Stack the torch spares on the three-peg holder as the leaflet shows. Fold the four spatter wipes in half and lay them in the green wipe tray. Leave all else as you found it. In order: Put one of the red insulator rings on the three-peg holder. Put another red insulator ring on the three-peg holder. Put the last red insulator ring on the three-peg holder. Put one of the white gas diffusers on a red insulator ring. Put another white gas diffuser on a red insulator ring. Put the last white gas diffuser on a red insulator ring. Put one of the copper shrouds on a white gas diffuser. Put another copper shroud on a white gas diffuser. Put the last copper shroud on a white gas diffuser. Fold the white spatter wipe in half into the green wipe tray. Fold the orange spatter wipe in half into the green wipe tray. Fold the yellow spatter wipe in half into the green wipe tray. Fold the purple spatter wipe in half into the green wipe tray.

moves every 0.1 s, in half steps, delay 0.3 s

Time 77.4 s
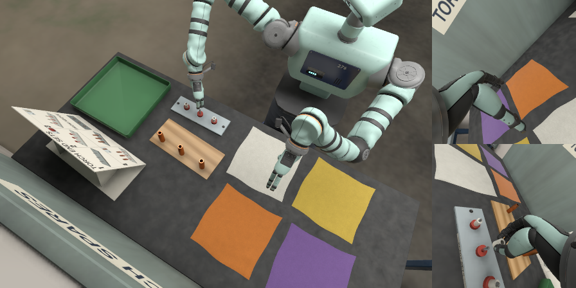C565 R481730406498600498508498400009t512529604i518551605m504550605e496640484 L546689313500600500547500588080t513510603i518411604m503411605e615691336

R504518501t501507498i499496499m500496498
R502518502
R502518502
R502518502
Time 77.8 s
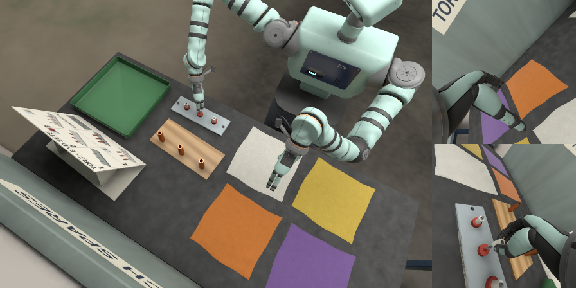C565 R481734406497600497508498400009t512529604i518551605m504550605e495642483 L546689313500600500547500588080t513510603i518411604m503411605e615691336

R502518500
R502516500
R502514502
R504512501
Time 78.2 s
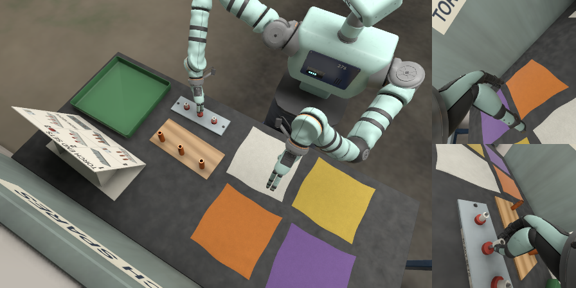C565 R481739406497600497508498400009t513529604i517551605m504550605e493645482 L546689313500600500547500588080t513510603i518411604m503411605e615691336

R504508501
R502504502
hold
hold
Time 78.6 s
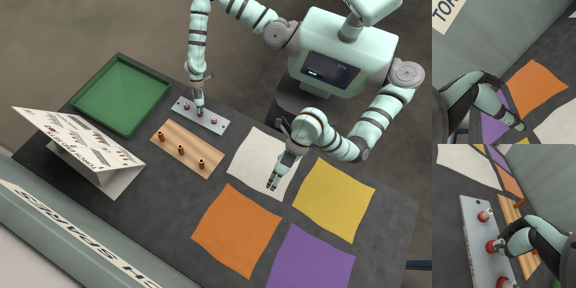C565 R481743406497600497508498400009t513529604i517551605m504550605e491648481 L546689313500600500547500588080t513510603i518411604m503411605e615691336

hold
hold
hold
hold
hold
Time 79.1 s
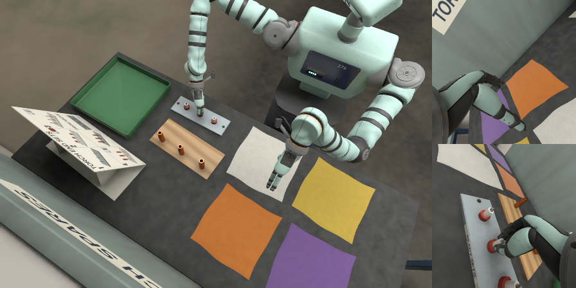C565 R481744406497600497508498400009t513529604i517551605m504550605e491648480 L546689313500600500547500588080t513510603i518411604m503411605e615691336

hold
Rt500504499i500497499m500498499
Rt500501500i500499500m500499500
Rt500499500i500501500m500501500
Rt500499500i500502500m500502500
Rt500498500i500503500m500503500
Rt500497500i500503500m500503500
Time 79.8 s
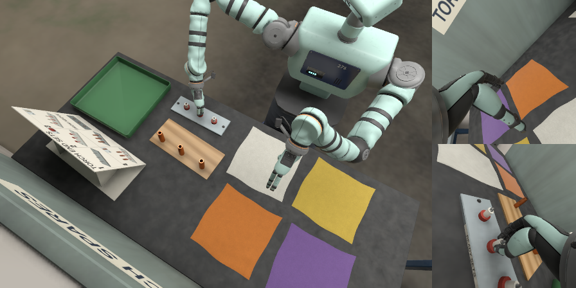C565 R481744406497600497508498400011t513528605i517551605m503550605e491648480 L546689313500600500547500588080t513510603i518411604m503411605e615691336

Rt500492500i500508500m500508500
Rt500487500i500512500m500513500
Rt500486500i500513500m500514501
hold
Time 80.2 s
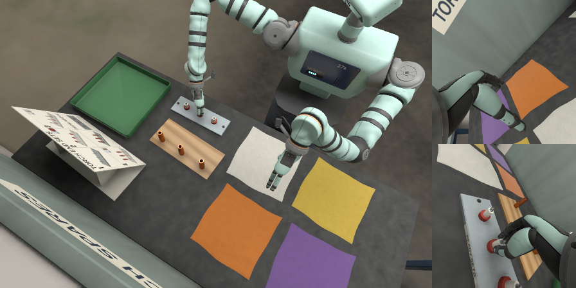C565 R481744406497600497508498400016t513525605i517555605m503553605e491648480 L546689313500600500547500588080t513510603i518411604m503411605e615691336

hold
Rm500502500
hold
hold
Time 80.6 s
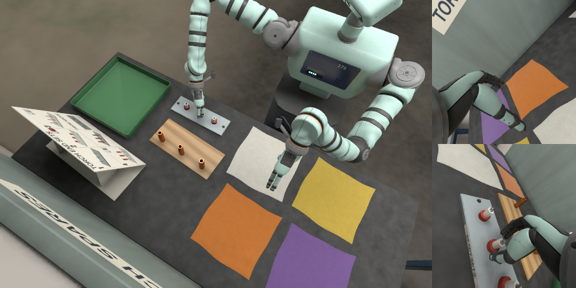C565 R481744406497600497508498400042t513513605i517567605m503566606e491648480 L546689313500600500547500588080t513510603i518411604m503411605e615691336

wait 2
R502490502
R502480502
R504470499
R504460499
R502446502
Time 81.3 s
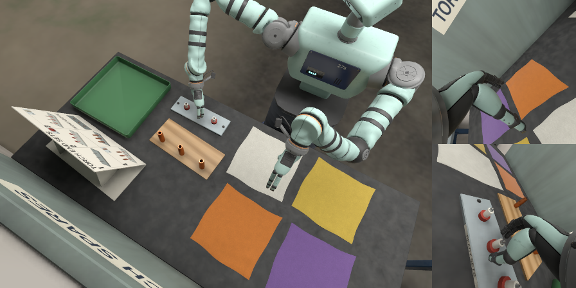C565 R480743406497600497508498400046t513510605i518568605m503568606e491648481 L545689313500600500547500588080t513510603i518411604m503411605e615691336

R502434500
R497432494
R486438486
R468454472500502500500
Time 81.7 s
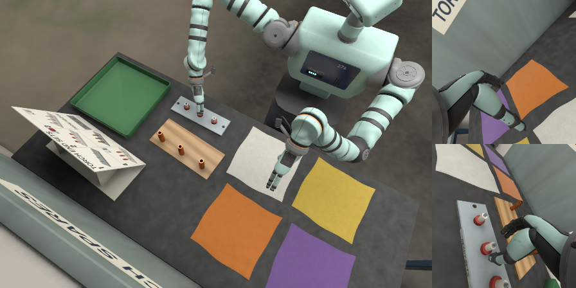C565 R480735406497600497508498400046t513510605i517568605m503568606e494643483 L545689313500600500547500588080t513510603i518411604m503411605e615691336

R452472460500504500500
R440488450500504498500
R434496447500504498500
R434496445502504500500
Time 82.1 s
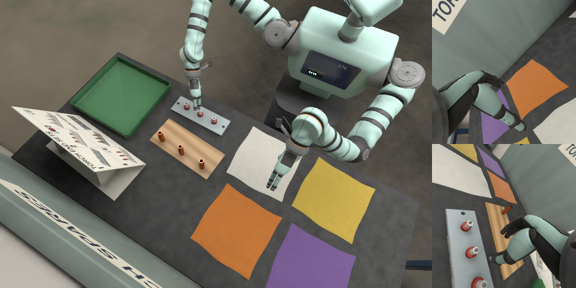C565 R478723404497600497508498400046t513510605i517568605m503568606e497639484 L546689313500600500547500588080t513510603i518411604m503411605e615691336

R434496445502504500500
R434496447500504500500
R436498447500506502500e473550439
R436502447500506502500
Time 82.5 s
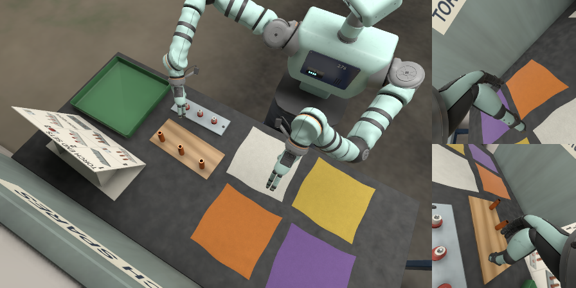C565 R462721391499600499505499400046t513510605i517568605m503568606e488651477 L545689313500600500547500588080t513510603i518411604m503411605e615691336

R440508450500504502500
R456526464500502502500
R474542475500502502500
R488556490
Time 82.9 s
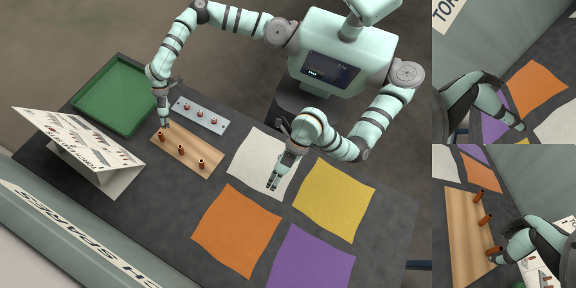C565 R447721380500600500501500400046t513510605i517568605m503568606e482662463 L546689313500600500547500588080t513510603i518411604m503411605e615691336

R498560498
R502550502
R502538502
R504526499
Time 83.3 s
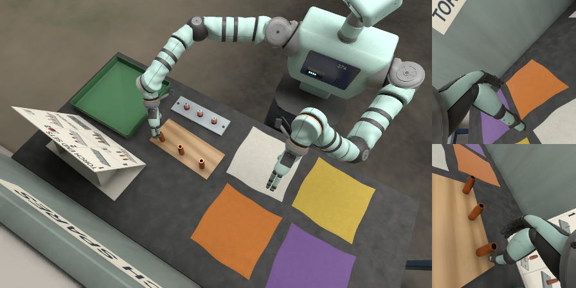C565 R439731373501600500500500400046t513510605i517568605m503568606e481672454 L545689313500600500547500588080t513510603i518411604m503411605e615691336

R504514501
R504504501
hold
hold
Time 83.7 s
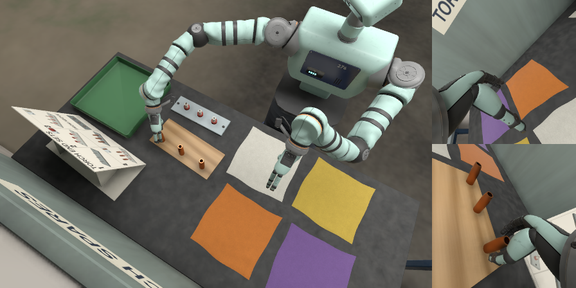C565 R439741373500600500500500400046t513510605i517568605m503568606e481677452 L545689313500600500547500588080t513510603i518411604m503411605e615691336

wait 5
Rt500503500i500498500m500497500
Rt500508500i500492500m500492500
Rt500512500i500488500m500487500
Rt500512500i500488500m500487500
Ri500491500m500495500
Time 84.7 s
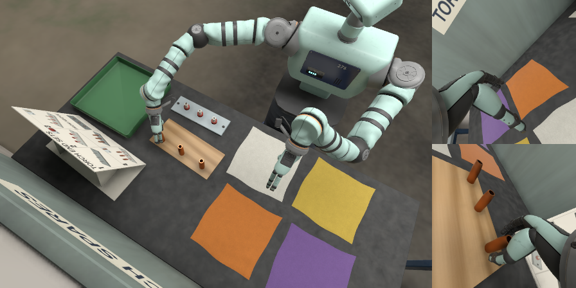C565 R439742373500600500500500400045t513510605i517568605m503568606e481678452 L545689313500600500547500588080t513510603i518411604m503411605e615691336

Rt500505499i500496499m500498499
Rt501510497i500494498m500497498
Rt502516495i500490497m500494498
hold
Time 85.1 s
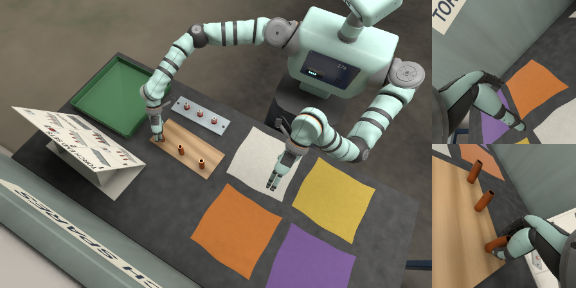C565 R439742373500600500500500400021t513522605i517556606m503555606e481678452 L545689313500600500547500588080t513510603i518411604m503411605e615691336

Ri499490497m500494498
Rt500509497i499494498m501495498
hold
Rm501496499
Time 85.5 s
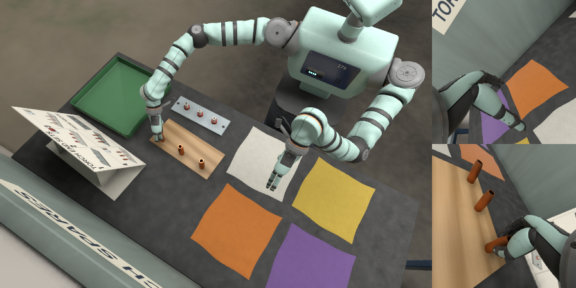C565 R439742373500600500500500400017t513525604i518554605m503555605e481678452 L545689313500600500547500588080t513510603i518411604m503411605e615691336

hold
R504492501
R504486501
R502476500
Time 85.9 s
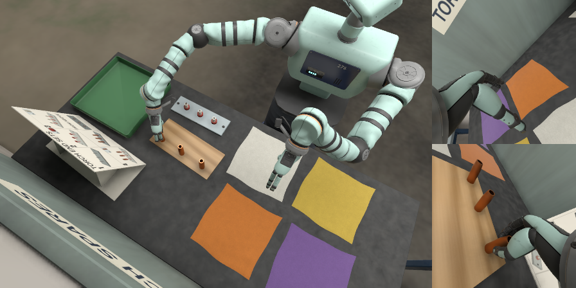C565 R439742373500600500500500400017t513524604i518554605m504554605e481678452 L545689313500600500547500588080t513510603i518411604m503411605e615691336

R502468500
R504460501
R505452503t501511497m500495498
R507446505t501512497i500493498
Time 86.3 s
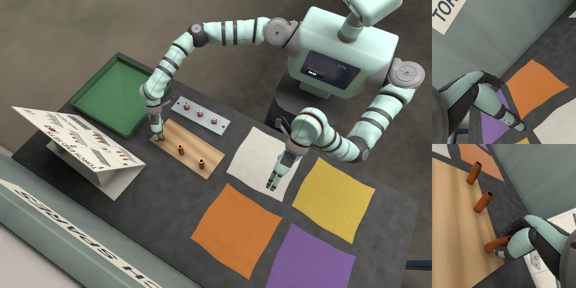C565 R439740373500600500500500400018t513524604i518554605m504555605e481676452 L545689313500600500547500588080t513510603i518411604m503411605e615691336

R509446509t502514496i500492497m500494497e499470508
R513454518500502500500i500491498e503470522
R518464528500504500500e505472532
R526476539500506500500t501514496i499492498e506468542
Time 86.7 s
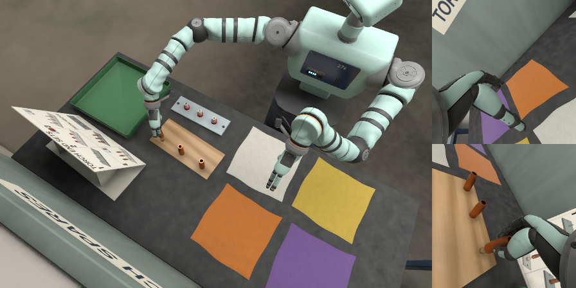C565 R439730374500600500500500400017t513524604i518554605m503554605e481672454 L545689313500600500547500588080t513510603i518411604m503411605e615691336

R531488546500508500500
R534492552498510500500
R536496555498510500500
R536498555500508500500
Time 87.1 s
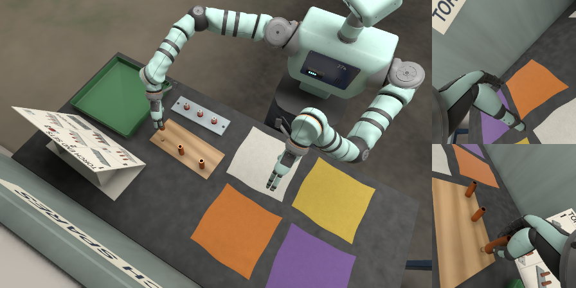C565 R443723379499600500497500400017t513525604i518553605m503554605e482664462 L545689313500600500547500588080t513510603i518411604m503411605e615691336

R536498553500508500500
R534498554500508498500
R534498556500508498500
R534498556500510500500
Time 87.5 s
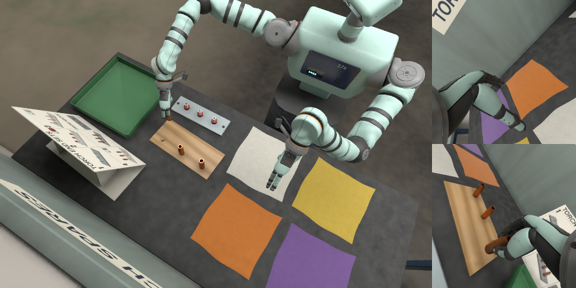C565 R450723391499600499489499401017t513525604i518553605m503554605e487654474 L546689313500600500547500588080t513510603i518411604m503411605e615691336

R536498553500510500500
R533496548500508500500
R528496542500506500500
R523498535500504500500
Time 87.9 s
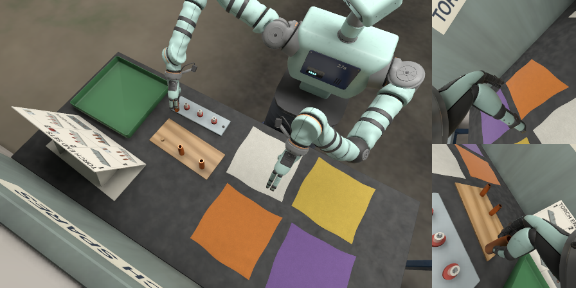C565 R457723403498600498482498402017t513525604i518553605m503554605e493643481 L545689313500600500547500588080t513510603i518411604m503411605e615691336

R518498528500504500500
R513496520
R510496513500502500500
hold
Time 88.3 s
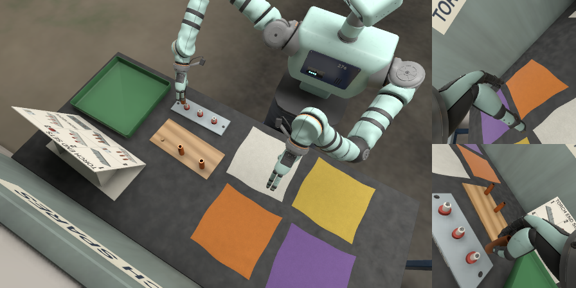C565 R463724413498600498477498403017t513525604i518553605m503554605e499636485 L546689313500600500547500588080t513510603i518411604m503411605e615691336

R505496503
hold
hold
hold
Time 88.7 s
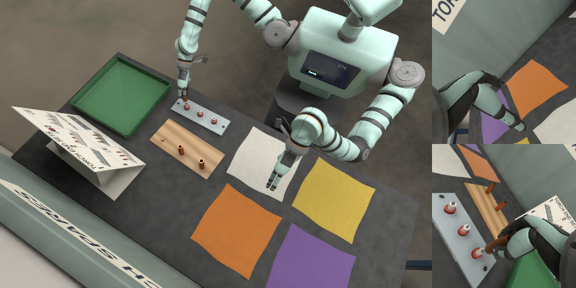C565 R465724415498600498475497403017t513525604i518553605m503554605e501634487 L546689313500600500547500588080t513510603i518411604m503411605e615691336

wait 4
R502500500500500498500
R502506500
R502512500499500496500t500514496i499491497
R502514500499500496500
R502516500
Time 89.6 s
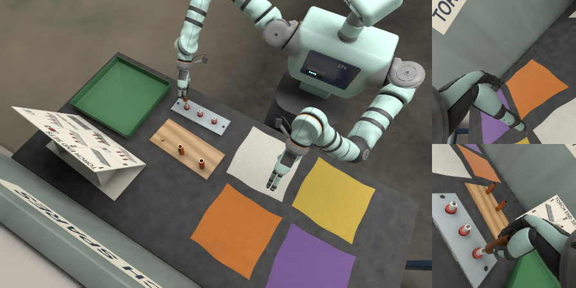C565 R465724415499600498475498403017t513525604i518553605m503554605e501635487 L546689313500600500547500588080t513510603i518411604m503411605e615691336

R502516502
R502512502
R504508501
hold
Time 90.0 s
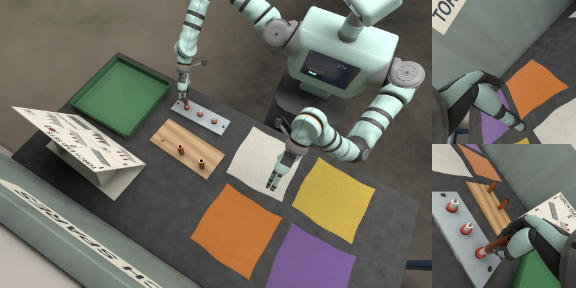C565 R465729415501600498475498403017t513524604i518553605m503554605e499638486 L545689313500600500547500588080t513510603i518411604m503411605e615691336

hold
hold
hold
hold
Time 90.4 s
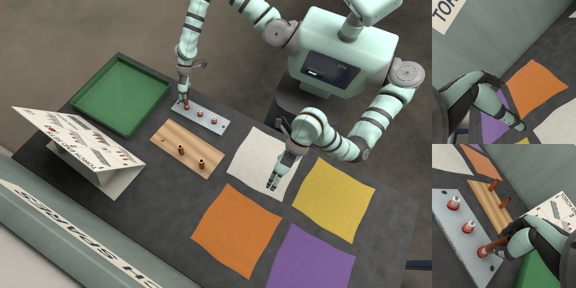C565 R465731415501600498475498403017t513524604i518553605m503554605e498639486 L546689313500600500547500588080t513510603i518411604m503411605e615691336

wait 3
R502498500
R502502500
R504506501
R504510501
R504510501
R502510502
R502510500
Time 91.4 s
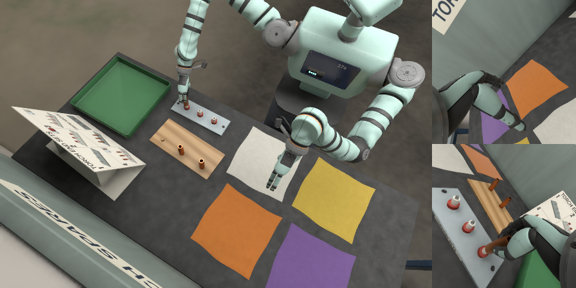C565 R465732415501600498475498403017t513524604i518553605m503554605e497640486 L546689313500600500547500588080t513510603i518411604m503411605e615691336

R502510500
R504508501
R504502501500500500500
R502498502
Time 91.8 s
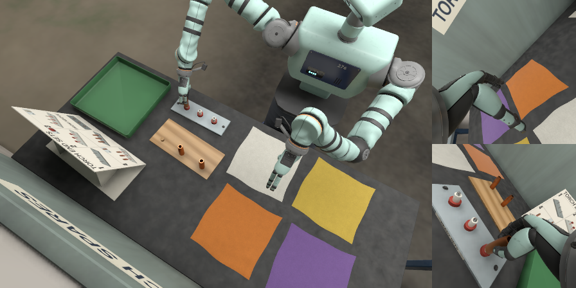C565 R465735415501600498475498403017t513524604i518553605m503554605e496642485 L546689313500600500547500588080t513510603i518411604m503411605e615691336

hold
hold
hold
hold
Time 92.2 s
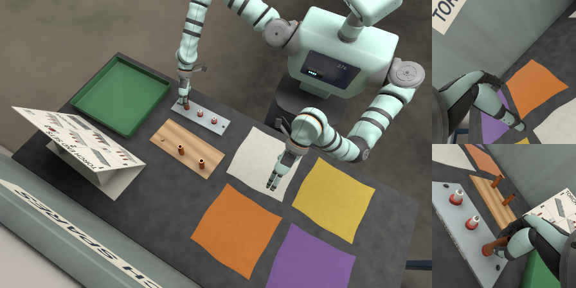C565 R465737415501600498475498403017t513524604i518553605m503554605e495643485 L545689313500600500547500588080t513510603i518411604m503411605e615691336

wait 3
Rt500511497i500493498m501495499
Rt500504499i500497499m500498499
Rt500499500i500501500m500501500
Rt500499500
Rt500499500i500502500m500502500
Rt500498500i500502500m500502500
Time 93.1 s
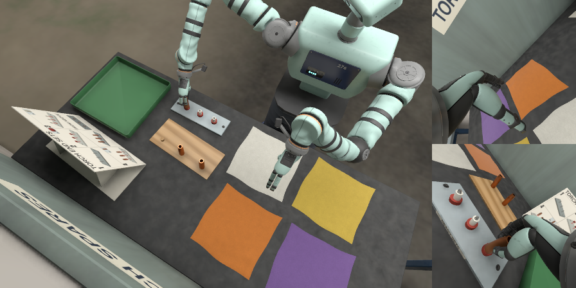C565 R465737415501600498475498403017t512524604i518553605m504554605e495643485 L546689313500600500547500588080t513510603i518411604m503411605e615691336

Rt500495500i500506500m500506500
Rt500489500i500511500m500511500
Rt500489500i500512500m500511500
hold
